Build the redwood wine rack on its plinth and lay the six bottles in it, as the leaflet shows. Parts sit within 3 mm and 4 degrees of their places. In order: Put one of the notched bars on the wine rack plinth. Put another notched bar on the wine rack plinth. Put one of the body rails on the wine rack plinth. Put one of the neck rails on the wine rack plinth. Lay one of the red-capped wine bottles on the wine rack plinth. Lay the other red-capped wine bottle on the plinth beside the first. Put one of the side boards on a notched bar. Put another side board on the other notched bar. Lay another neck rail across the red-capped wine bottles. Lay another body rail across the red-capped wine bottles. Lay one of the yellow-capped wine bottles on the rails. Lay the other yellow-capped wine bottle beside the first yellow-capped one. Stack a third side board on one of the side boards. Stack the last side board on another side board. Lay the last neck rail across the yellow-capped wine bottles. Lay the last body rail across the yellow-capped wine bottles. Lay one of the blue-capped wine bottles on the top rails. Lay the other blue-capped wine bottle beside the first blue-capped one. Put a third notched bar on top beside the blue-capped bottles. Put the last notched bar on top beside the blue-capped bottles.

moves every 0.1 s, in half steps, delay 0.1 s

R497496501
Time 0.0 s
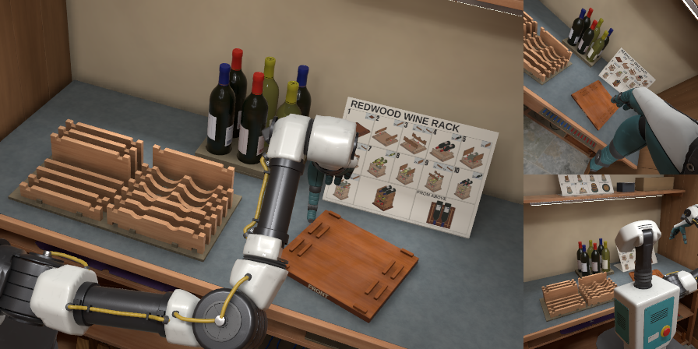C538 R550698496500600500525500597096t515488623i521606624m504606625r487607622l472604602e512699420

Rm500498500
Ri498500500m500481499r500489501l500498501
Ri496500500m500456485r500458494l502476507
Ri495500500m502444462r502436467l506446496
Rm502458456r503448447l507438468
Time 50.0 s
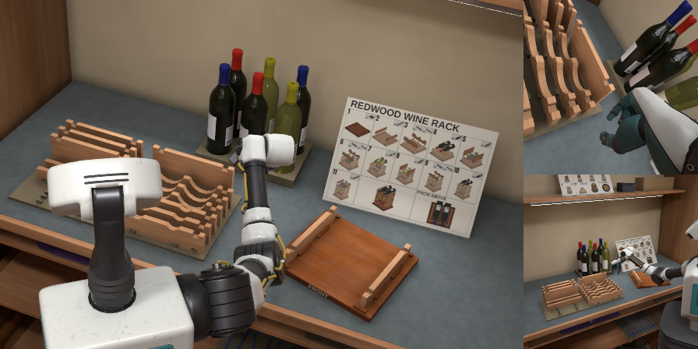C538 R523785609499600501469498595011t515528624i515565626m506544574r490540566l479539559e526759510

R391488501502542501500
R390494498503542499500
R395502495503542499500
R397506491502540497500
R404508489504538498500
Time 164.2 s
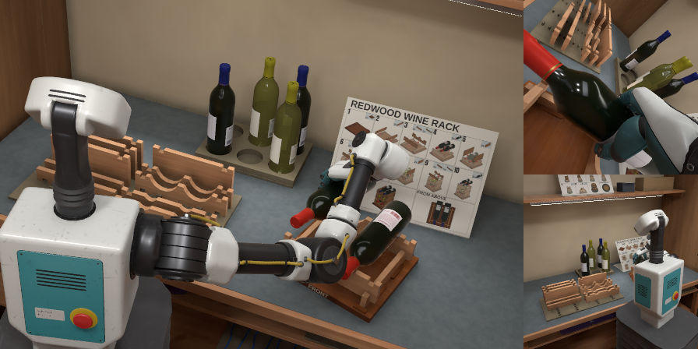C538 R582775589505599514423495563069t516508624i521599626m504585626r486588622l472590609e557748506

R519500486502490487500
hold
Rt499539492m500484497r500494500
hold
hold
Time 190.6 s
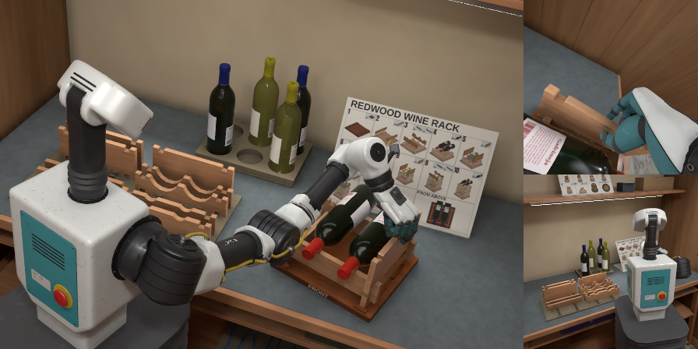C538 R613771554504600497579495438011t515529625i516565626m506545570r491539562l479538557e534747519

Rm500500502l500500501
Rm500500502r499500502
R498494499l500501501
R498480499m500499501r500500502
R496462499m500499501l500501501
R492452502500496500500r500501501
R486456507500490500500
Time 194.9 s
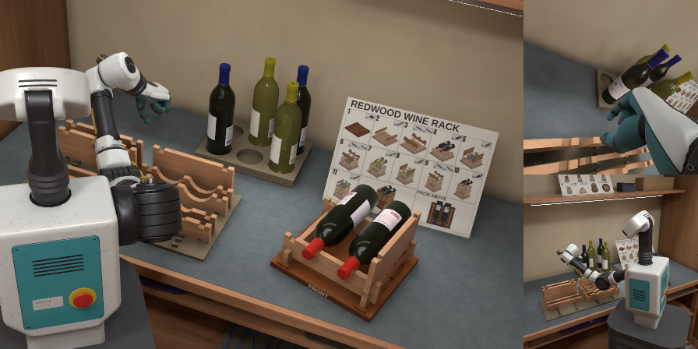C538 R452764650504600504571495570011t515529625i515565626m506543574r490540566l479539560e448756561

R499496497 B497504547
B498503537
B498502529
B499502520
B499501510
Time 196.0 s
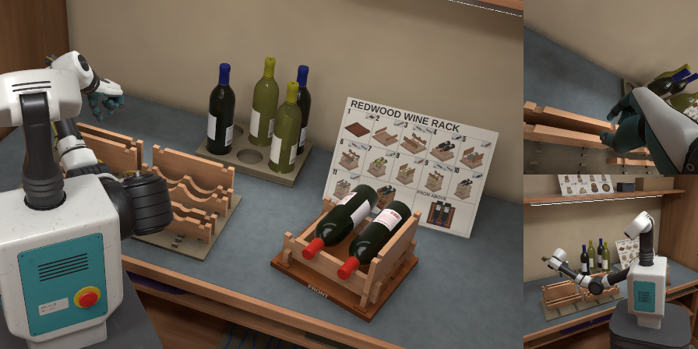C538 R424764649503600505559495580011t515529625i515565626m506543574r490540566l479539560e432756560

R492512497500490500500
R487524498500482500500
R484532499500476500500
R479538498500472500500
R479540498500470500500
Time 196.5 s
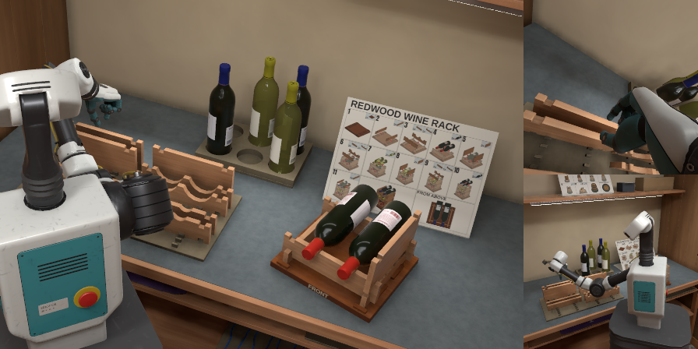C538 R422769649502600504549495587011t515529625i515565626m506543574r490540566l479539560e432759559

R479536498500474500500
R484528499500480500500
R489516498500488500500
hold
hold
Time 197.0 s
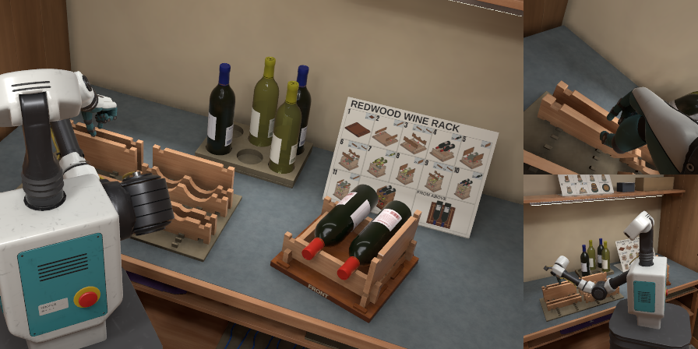C538 R418777649502600504533495594011t515529625i515565626m506543574r490540566l479539560e434764555

hold
hold
hold
R498496499
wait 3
R499508497
R499518497502498501500
R499530497
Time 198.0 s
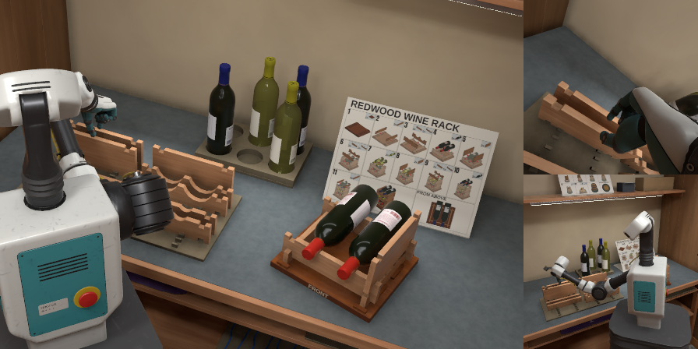C538 R418778649502600505533495594011t515529625i515565626m506543574r490540566l479539560e434764555

R499532497
R499532497
R499528497
R499516494
hold
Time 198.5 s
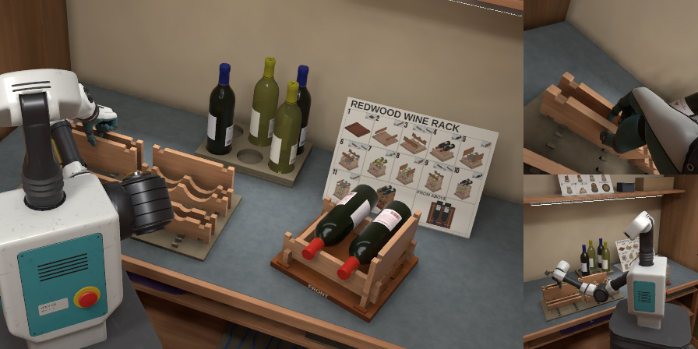C538 R418786649501600505532495594011t515529625i515565626m506543574r490540566l479539560e435767553

R499496497
hold
hold
Rt500506500i500495500
hold
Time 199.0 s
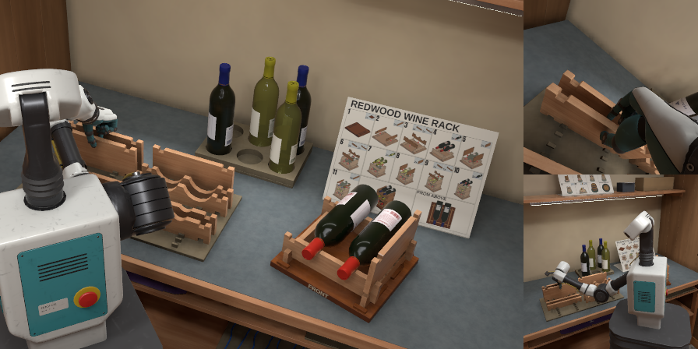C538 R418786649501600505532495594010t515529625i515565626m506543574r490540566l479539560e435767553

Rt500506500i500494500
Rt500506500i500494500
Rt500502499i500498499
Rt501506498i501494498m500500499r500500499l500500499
Rt501510496i502490496m500500497r500500497l500500497
Rt501511497l501500497
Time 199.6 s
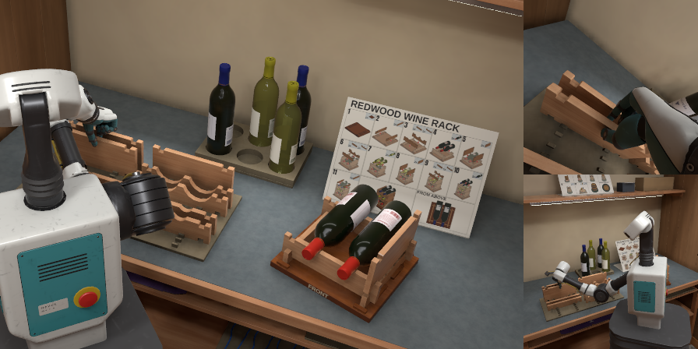C538 R418786649501600505533495594003t515534625i516560626m506544574r490540566l479539559e435767553

Rt501511497i502490497m500500497r500500497
Rm500500497r500500497l501501498
Rm500500497l501500498
Rm500500497r500500497l500500498
Rm500500497r500500497l500500498
Rl501499501
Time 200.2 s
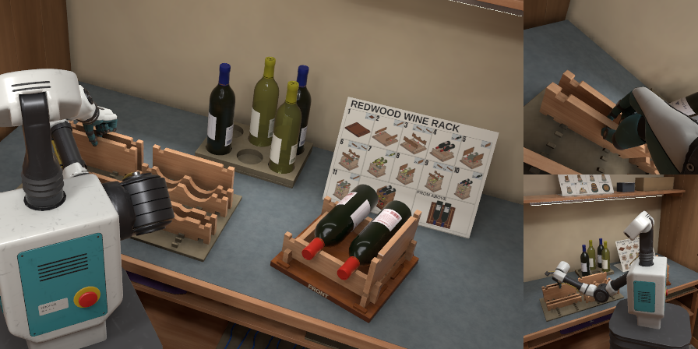C538 R418786649501600505533495594001t515535624i516560626m506544568r490540561l479540555e435767553

Rl501499501
Rm500500499
hold
Rl501499501
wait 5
R499478497
R499454497
R499420497
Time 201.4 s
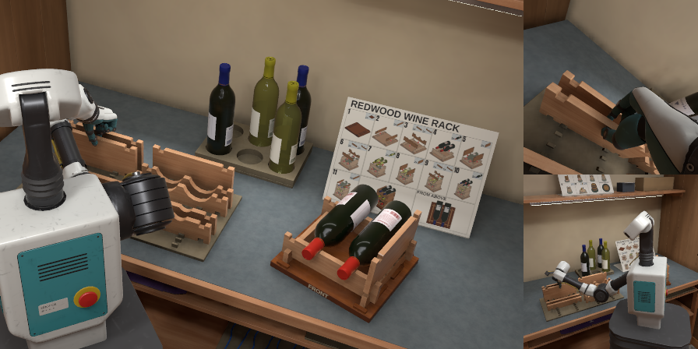C538 R418785649501600505533495594001t515535624i516560626m507544566r490540559l480538555e435767553

R499400497
R502382497
R508382496500498500500
R516394494500494500500
R523418494500492500500
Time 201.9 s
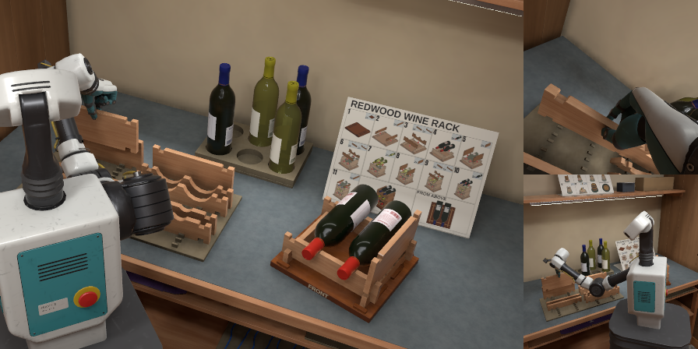C538 R419761649501600505532495595001t515535624i516560626m507544566r490540559l480538555e432758559

R537450496501488498500
R549478502501482498500
R567484519498474499500
R576478534498468499500
R576470541500468500500
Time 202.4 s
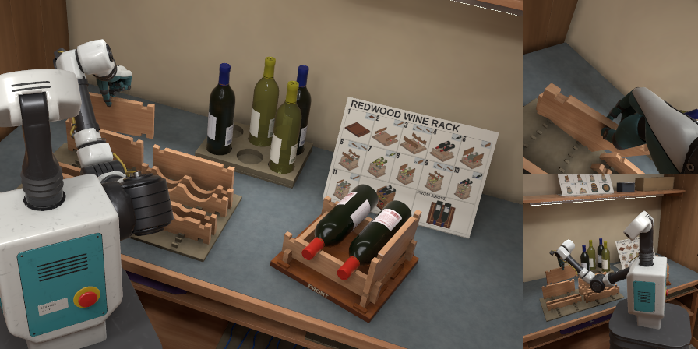C538 R430753651501600505518495598001t515535624i516560626m507544566r490540559l480538555e439756564

R562472537502474501500
R534478521502484501500
hold
hold
R498496496
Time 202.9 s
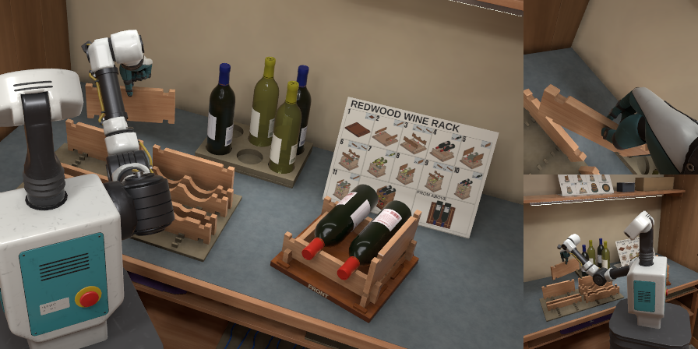C538 R440749658500600505502495600001t515535624i516560626m507544566r490540559l480538555e451752571

hold
hold
hold
R499494497 B492500497
B479501492
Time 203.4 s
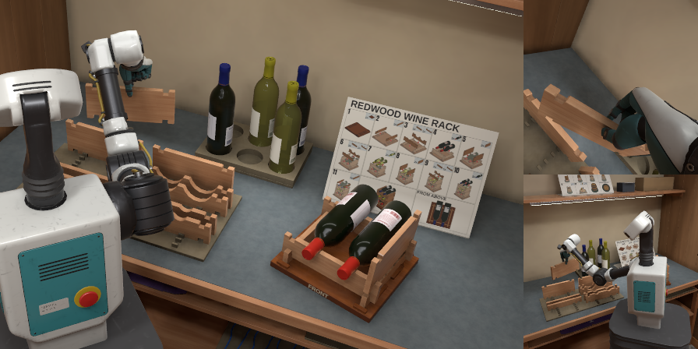C538 R441749658500600505502495600001t515535624i516560626m507544566r490540559l480538555e452752571

B464503486
B452504482
B442505478
B438505476
B438505476
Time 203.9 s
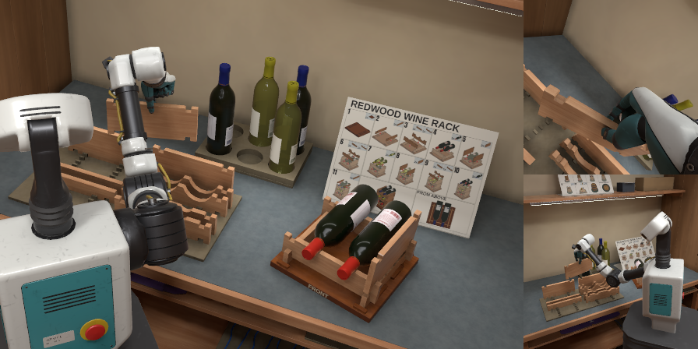C538 R461748636500600506509494599001t515535624i516560626m507544566r490540559l480538555e464753552

B443504478
B452504481
B464503486
B479502492
hold
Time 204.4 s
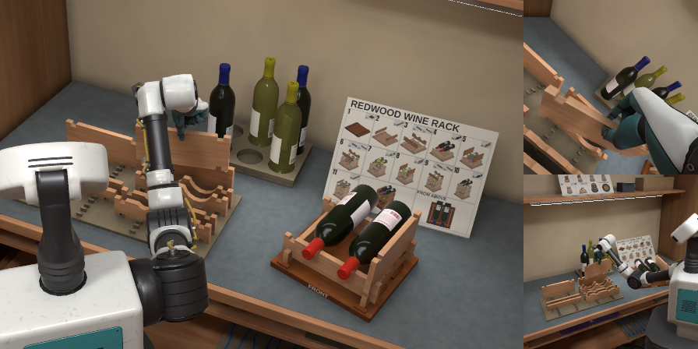C538 R481748609500600506515494599001t515535624i516560626m507544566r490540559l480538555e480752524

hold
hold
hold
hold
hold
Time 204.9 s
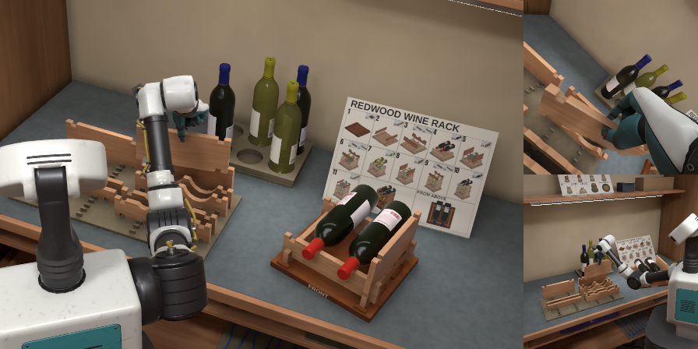C538 R481749611500600505515495599001t515535624i516560626m507544566r490540559l480538555e481752522

hold
hold
hold
hold
hold
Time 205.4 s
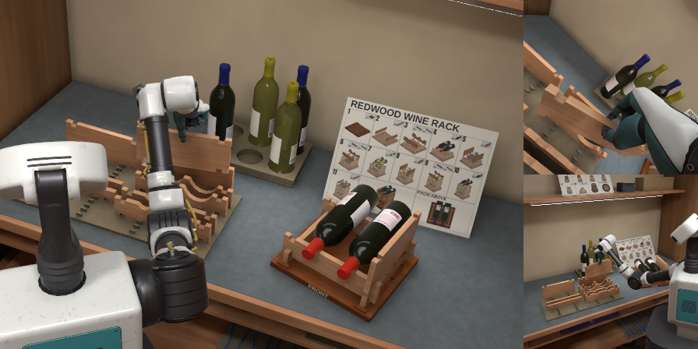C538 R481749610500600505515495599001t515535624i516560626m507544566r490540559l480538555e481752522

R513494499500496500500
R529496503500492500500
R555498508500484500500
R575498510500478500500
R596498511500472500500
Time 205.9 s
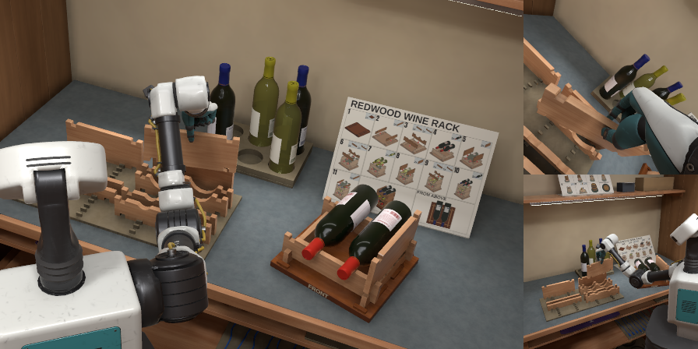C538 R488749611500600505508495600001t515535624i516560626m507544566r490540559l480538555e486752523

R610498509502470501500
R615498505503466499500
R618498500503464499500
R618498493501462498500
R617500484502462501500
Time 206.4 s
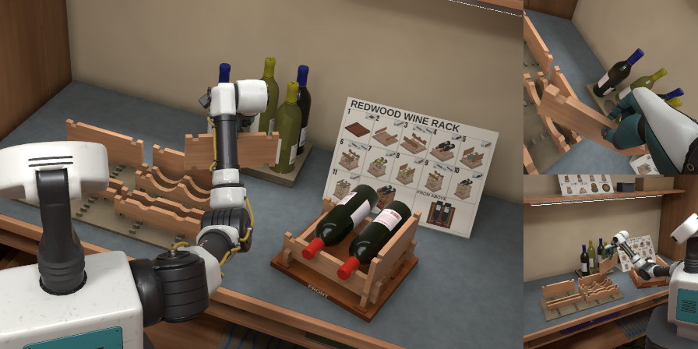C538 R514750614499600506482494598001t515535624i516560626m507544566r490540559l480538555e510748522

R613502475502460501500
R612504467502460501500
R608506454500460500500
R605510445500460500500
R597514438500460500500
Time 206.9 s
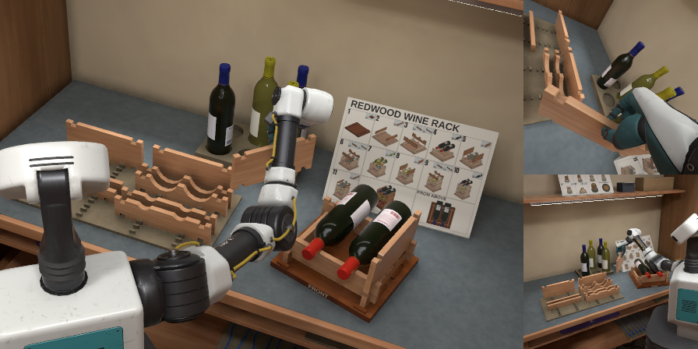C538 R541752607497600505451494587001t515535624i516560626m507544566r490540559l480538555e532739517

R593518433502460501500
R585520427503462499500
R579522425501464498500
R562520433501470498500
R544514445500478500500
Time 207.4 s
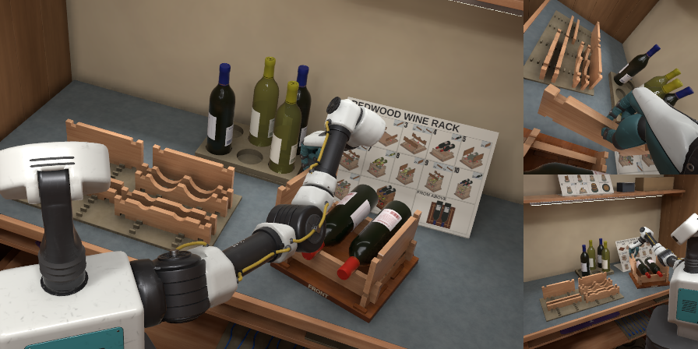C538 R563758592496600505427493568001t515535624i516560626m507544566r490540559l480538555e544731510

R523506465500488500500
hold
hold
R494496494
hold
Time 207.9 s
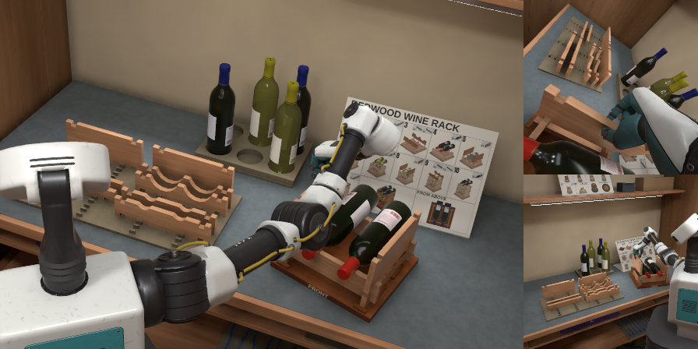C538 R568760587495600505422493562001t515535624i516560626m507544566r490540559l480538555e546728509

hold
hold
R495496489
hold
hold
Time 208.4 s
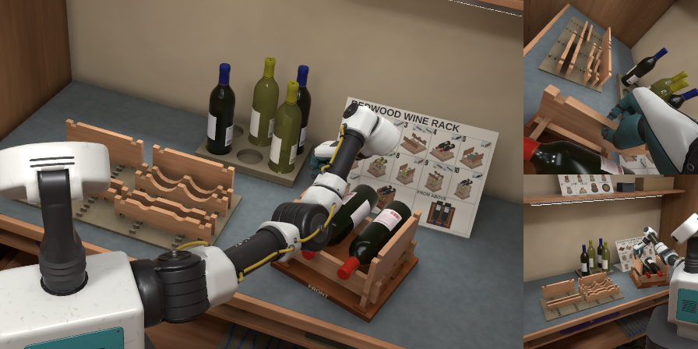C538 R568760587495600505422493562001t515535624i516560626m507544566r490540559l480538555e546728508

hold
R493506493
R490518493501498498500
R493524493
R496522492
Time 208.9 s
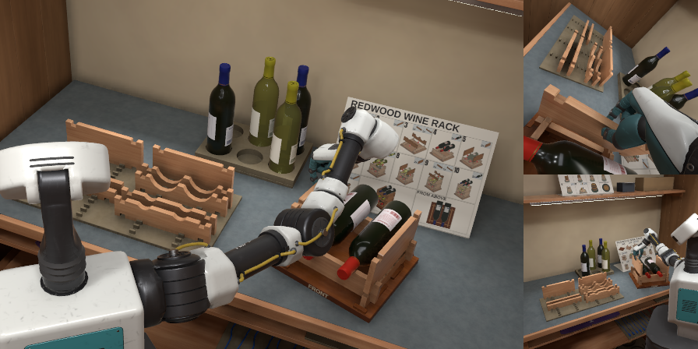C538 R567762587496600505421494561001t515535624i516560626m507544566r490540559l480538555e548730506

R497518493
R497516493
R496516495
R496516495
R497518493
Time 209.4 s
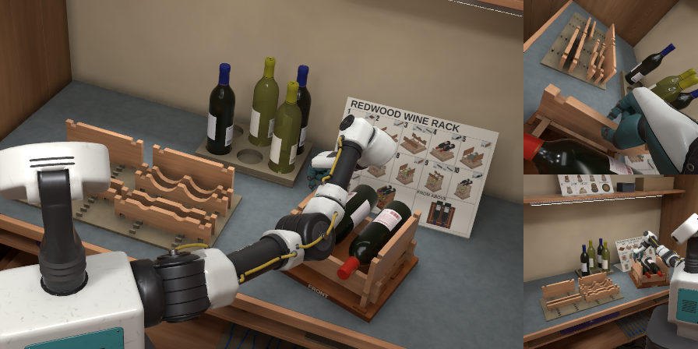C538 R567768587496600505421494561001t515535624i516560626m507544566r490540559l480538555e549732505

R497516493
R496510492
R494502494
hold
hold
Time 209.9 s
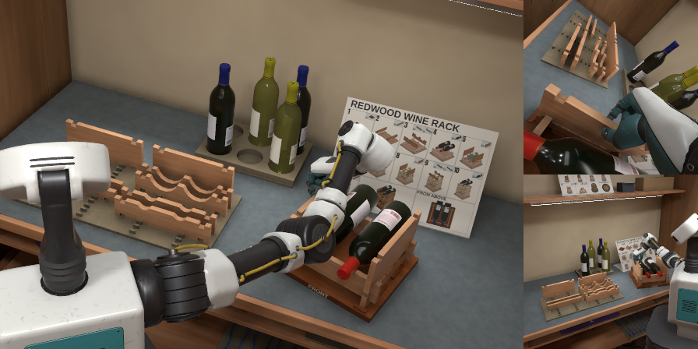C538 R568771586496600505421494561001t515535624i516560626m507544566r490540559l480538555e549734504

Rt501508498i501492498l500499501
Rt500503499i500497499l500500501
Rt500499500i500501500l500501500
Rt500497500i500503500l500501500
Rt500495500i500505500
Rt500493500i499506500m500499503r500500503l500500502
Rt500495500i499503500m500498504r500500504l500500503
Rt500498500m500498504r500499504l500501503
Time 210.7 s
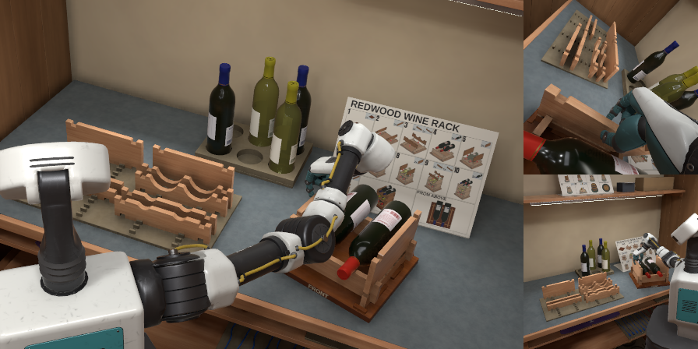C538 R567771586496600505421494561011t515529625i516566626m507543567r490540560l479538557e549734504

Rm500499503r500500502
Rm500500502r500500502
Rm500500502r500500502
Rm500501502r500500502
Rr500500502
hold
Rm500501501
R497494493m500501501
R496478495
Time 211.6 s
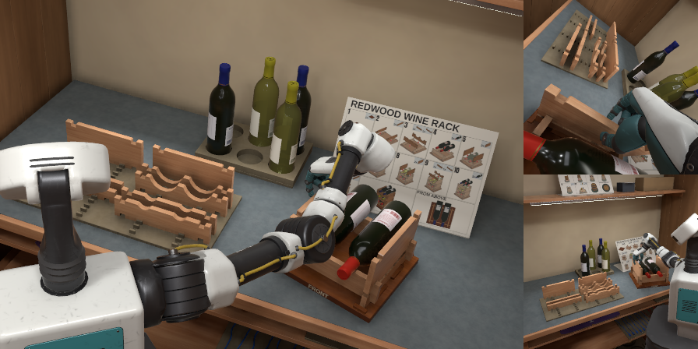C538 R567771586496600505421494561011t515528625i515566626m507543573r490540566l479539559e549734504

R496462495m499501501
R488452499500504500500
R479454505498506499500
R457468521496514495500
R435482539494522491500
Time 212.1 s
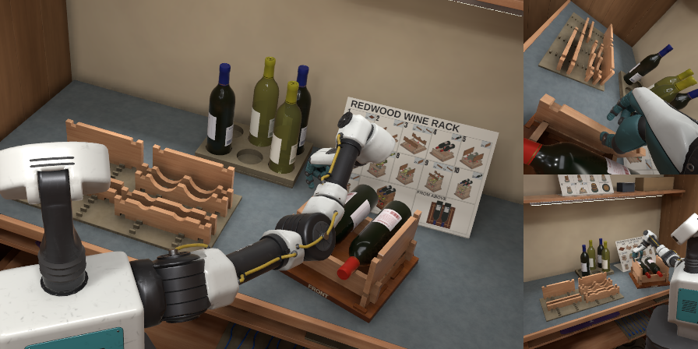C538 R566764587496600505422494563012t515528625i515566626m506544574r490540566l479539559e548732505

R412500552493530488500
R400512558492536487500
R391520554493538488500
R388522545495540489500
R383524530498540492500
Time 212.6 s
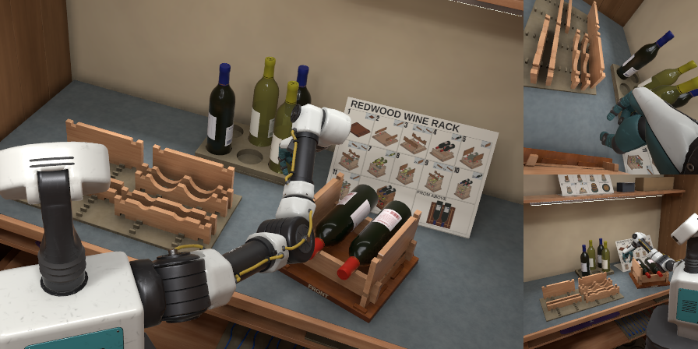C538 R547765599505600498440504580012t515528625i515566626m506544574r490540566l479539559e538742511

R381526519499542494500
R383526508501542496500
R382528503502542497500
R381530495504542498500
R382530486503542499500
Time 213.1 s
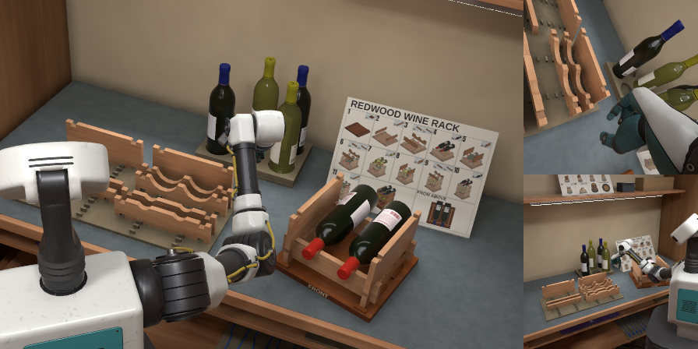C538 R520772604509599495470507595012t515528625i515566626m506544574r490540566l479539559e521757513

R385530478504542501500
R388530473506540502500
R388532466508540503500
R389532461509540504500
R394530457511538505500
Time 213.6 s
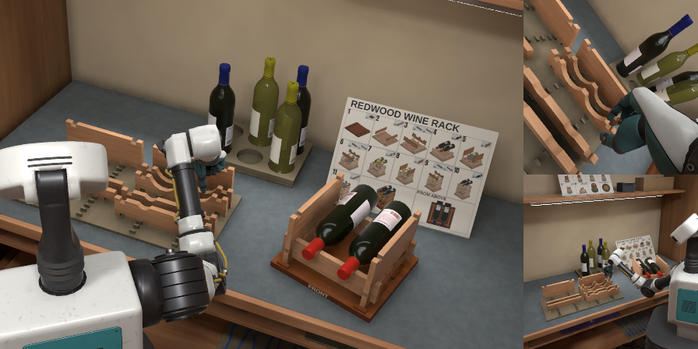C538 R492780599506600497503503600012t515528625i515566626m506544574r490540566l479539559e496772509

R402528456511536505500
R421524459509530504500
R439518466508524503500
R466508479
R485502490502506501500
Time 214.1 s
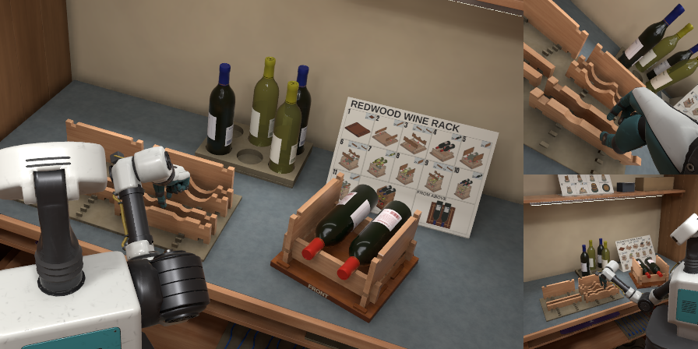C538 R471787590502600504530496595012t515528625i515566626m506544574r490540566l479539559e474780497

hold
hold
hold
hold
R498496499
R499496502
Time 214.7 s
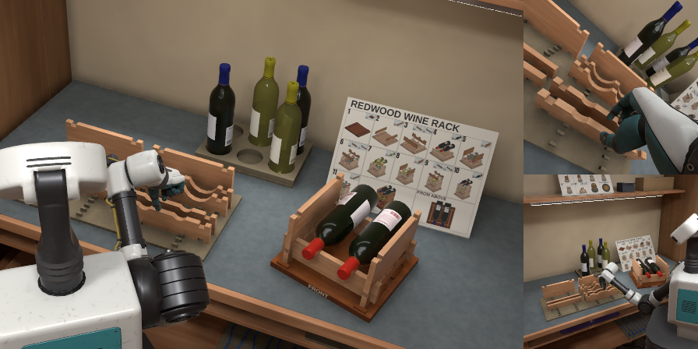C538 R469788589501600505533495594012t515528625i515566626m506544574r490540566l479539559e472780496

R501496503
hold
hold
hold
R501508496
R501520496
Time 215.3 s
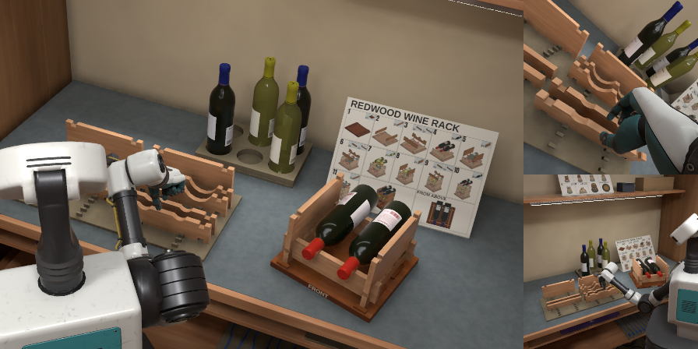C538 R470788590501600504533495594012t515528625i515566626m506544574r490540566l479539559e472780496

R501530496
R501532496
R499532497
R499528497
R498516496
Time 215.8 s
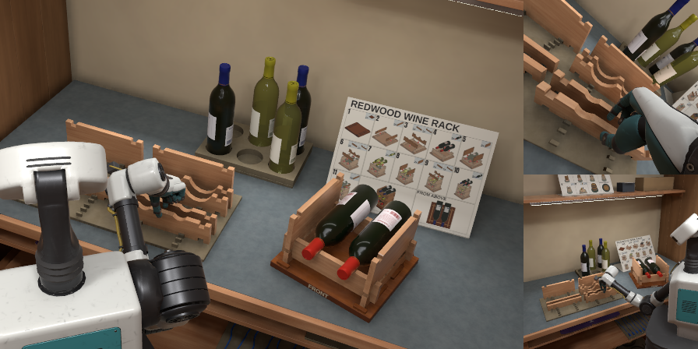C538 R470794590501600504533495594012t515528625i515566626m506544574r490540566l479539559e473782494

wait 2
R498496499
hold
Rt500506500i500493500
hold
Rt500506500i500493500
